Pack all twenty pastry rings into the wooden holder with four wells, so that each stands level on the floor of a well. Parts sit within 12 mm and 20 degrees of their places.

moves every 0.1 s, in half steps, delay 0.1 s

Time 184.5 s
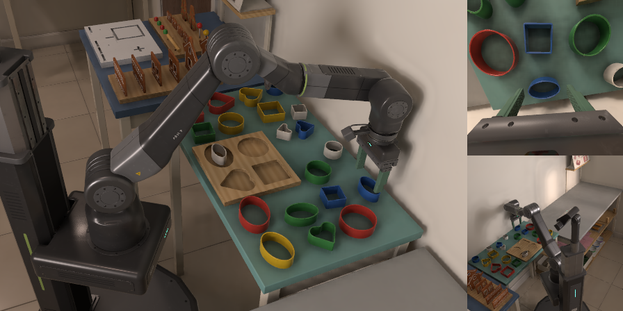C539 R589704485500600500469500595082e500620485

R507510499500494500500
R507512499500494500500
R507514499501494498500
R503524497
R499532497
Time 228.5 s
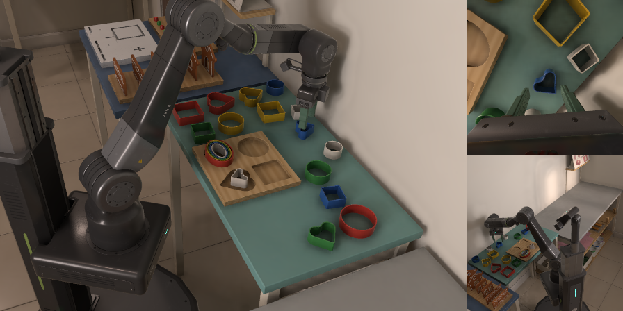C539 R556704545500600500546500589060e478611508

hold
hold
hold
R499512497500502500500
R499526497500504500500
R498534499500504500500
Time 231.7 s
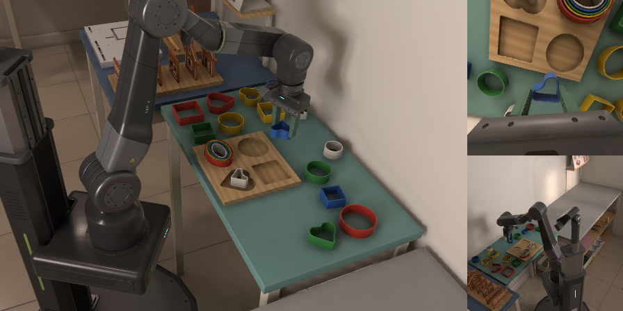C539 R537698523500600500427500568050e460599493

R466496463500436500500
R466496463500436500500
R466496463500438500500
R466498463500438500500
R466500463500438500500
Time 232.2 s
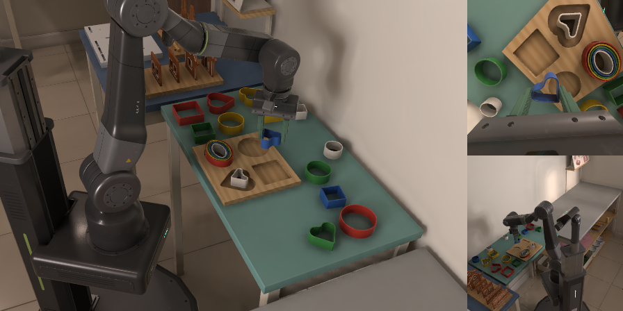C539 R528697514500600500401500515050e451596486

R466500463500438500500
R468500464500436500500
R468500464498436499500
R466502463498438499500
R465504465499438502500
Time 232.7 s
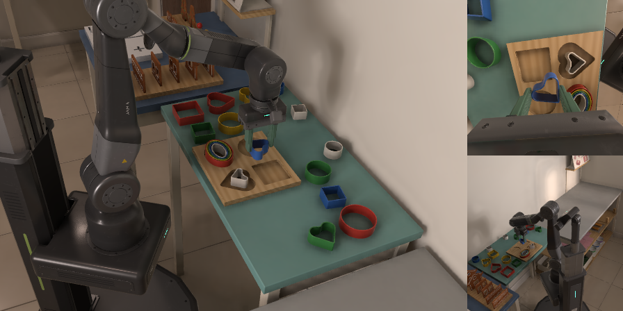C539 R519697504500600500410500457050e443594480

R467504466499438502500
R468506464500438500500
R468506464500438500500
R469508467500440500500
R472510470500446500500
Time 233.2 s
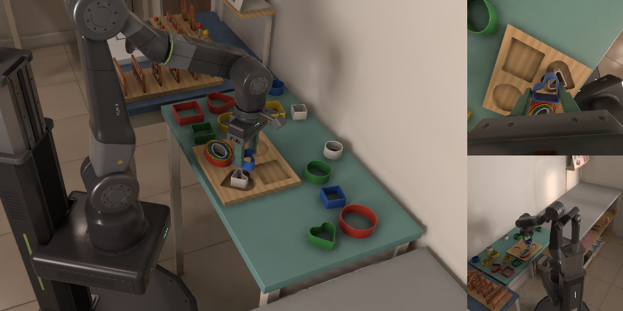C539 R510699494500600500449500414050e434593475

R479510478500460500500
R487506485500476500500
R494502493500490500500
R499500497
hold
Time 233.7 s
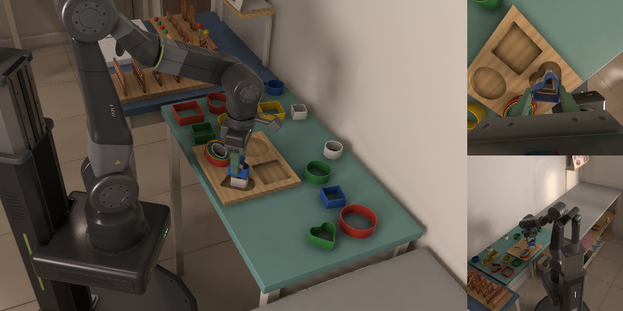C539 R506701490500600500473500404050e430593473

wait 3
R500500500500498500500
R502502501
hold
R500500500
hold
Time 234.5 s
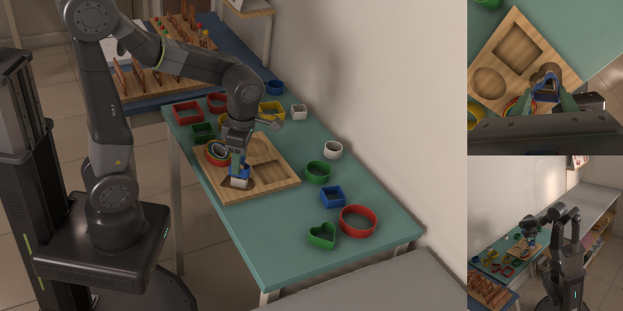C539 R507701490500600500473500404050e431593473

hold
R501506498
R503516499
R503524499
R500528500
R498530499
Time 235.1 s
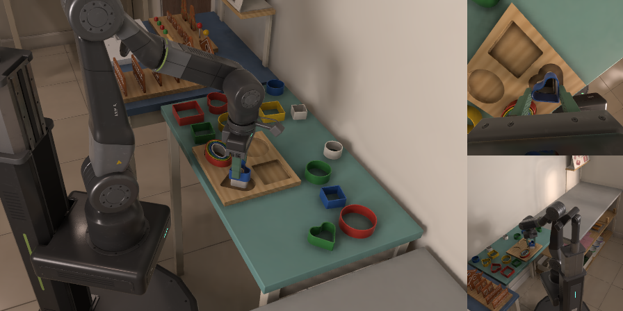C539 R507705490500600500473500404050e433593474

R500526500
R500520500
R498512499500498500510
R500504500500498500507
hold
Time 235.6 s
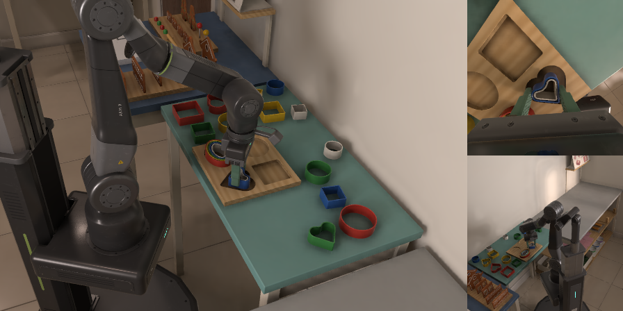C539 R507711490500600500474500403050e437593476

hold
hold
hold
hold
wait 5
R498486499
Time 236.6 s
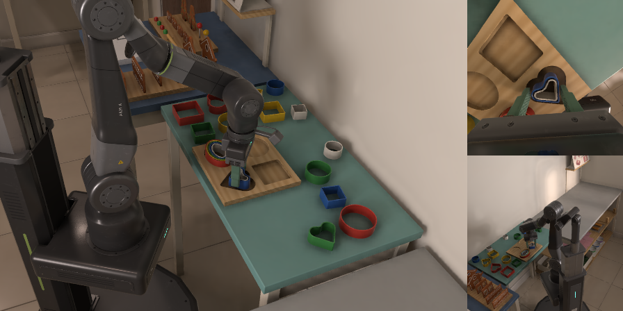C539 R507711490500600500474500403057e437593476

R502468496500504500500
R516452483500516500500
R532448466500530500512
R549462449500544500500
R558480438500554500500
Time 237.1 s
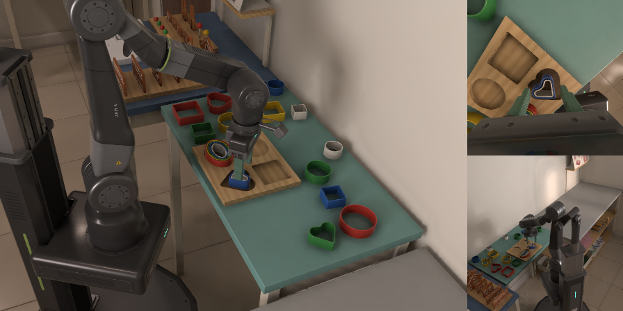C539 R511701487500600500463500407057e434593474

R564490434498558499500
R564494434498558499500
R563498436500558500500
R564500434500558500500
R564502434498558499500
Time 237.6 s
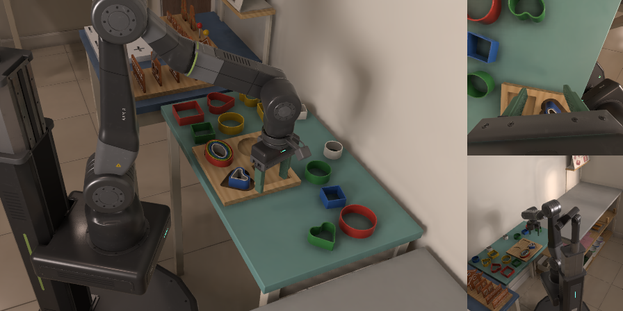C539 R528698470500600501421500439069e448594475

R563504436498558499500
R561508435498558499500
R561510435498558499500
R557514440500554500500
R552518446500548500500
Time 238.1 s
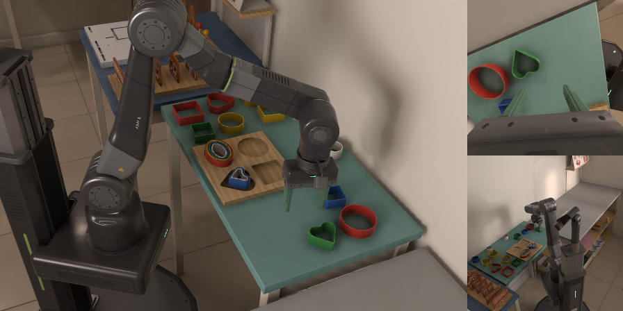C539 R544700454500600500401500485069e466599471

R537516460498536499500
R521512477498522499500
R508506491499510497500
hold
R498498499500500500500
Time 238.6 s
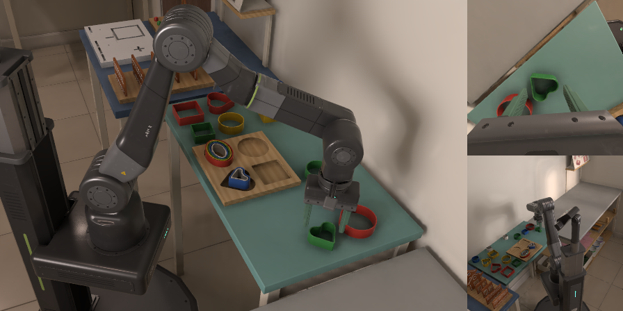C539 R555704443500600500402500519069e476603468

hold
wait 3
R497498501
hold
hold
R497512501
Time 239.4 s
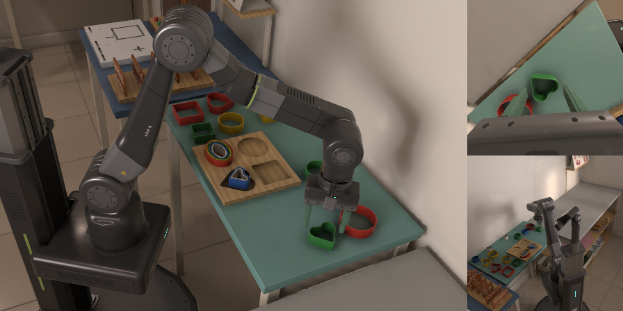C539 R555704443500600500402500519069e476603467

R497526501
R497532501
R497532501
R497522501
R497510501
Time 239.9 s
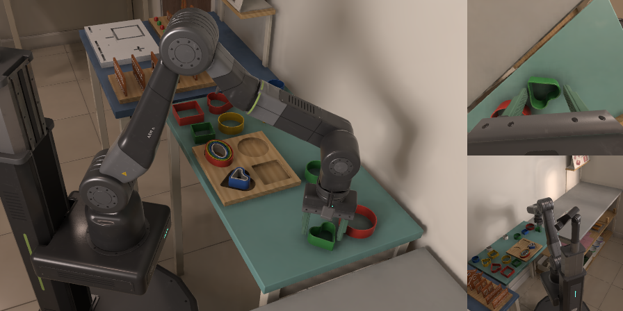C539 R555711443500600500402500519069e479605467

R497504501
hold
hold
R498498499500500500482
hold
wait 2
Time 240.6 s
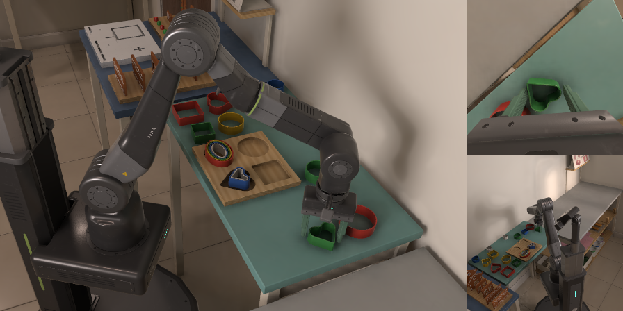C539 R555712443500600500402500519069e479605467

hold
hold
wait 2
R497482501
R494466504500504500500
R477450523500522500500
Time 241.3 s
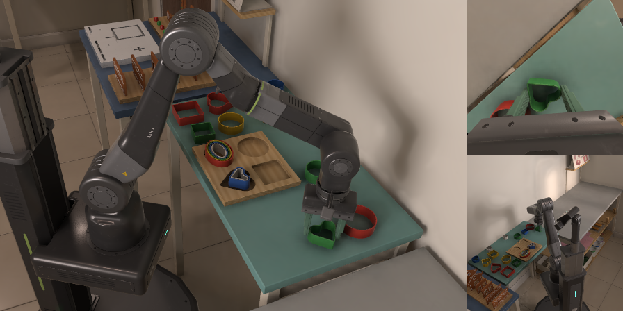C539 R554710443500600500402500520059e479605467

R457444542500540500500
R443452556500554500500
R438468560500560500500
R438480562500562500500
R438486562502562501500
